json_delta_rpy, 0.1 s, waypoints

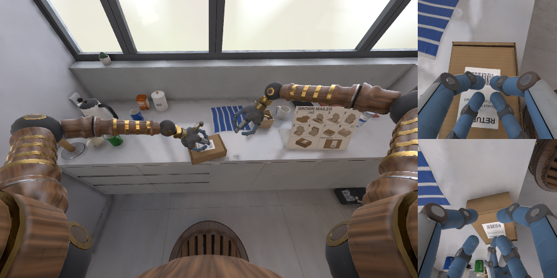R 690 -191 194, -2 41 -91, -73 62 29, 47, tips 0 -34 179, 33 0 178, 0 34 179, -33 0 179. L 639 20 118, 22 -65 -73, -50 -71 49, 20, tips 0 19 179, 19 0 179, -1 -21 179, -20 0 179. Base. Head 0 52. Camera 114 -1 828, 62 0 -79, 0 -100 0

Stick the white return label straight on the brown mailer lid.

{"right": {"position": {"x": -0.4, "y": 0.4, "z": -0.8}, "thumb": {"thumb_x": 0.0, "thumb_y": -0.1, "thumb_z": 0.0}, "middle": {"middle_x": 0.0, "middle_y": -0.1, "middle_z": 0.0}, "ring": {"ring_x": -0.1, "ring_y": 0.0, "ring_z": 0.0}}, "left": {"position": {"x": -2.9, "y": 5.1, "z": 6.2}, "rotation": {"roll": 0.6, "pitch": 0.3, "yaw": 1.3}, "thumb": {"thumb_x": 0.0, "thumb_y": 0.1, "thumb_z": 0.0}, "index": {"index_x": 0.3, "index_y": 0.1, "index_z": 0.2}, "middle": {"middle_x": 0.3, "middle_y": 0.7, "middle_z": -0.3}, "ring": {"ring_x": 0.4, "ring_y": 0.3, "ring_z": -0.2}}}
